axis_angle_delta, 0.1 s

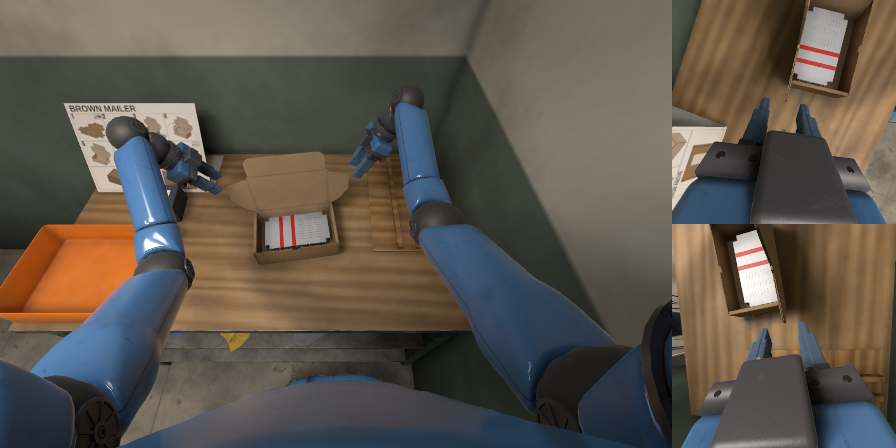R 687 -93 1040, -6 49 -87, 100 8 -2, 40. L 649 301 1040, 15 -49 -86, -98 -16 -8, 40. Base. Head -3 56. Camera 101 -4 1625, 56 -3 -83, -5 -100 0

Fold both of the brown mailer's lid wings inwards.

right position: -0.3 1.9 -3.3; rotation: 0.05 1.00 0.00 0.5; gripper: 0.0
left position: 0.3 -1.8 -3.4; rotation: -0.03 0.88 -0.48 6.3; gripper: 0.0
base: 0.0 0.0 0.0
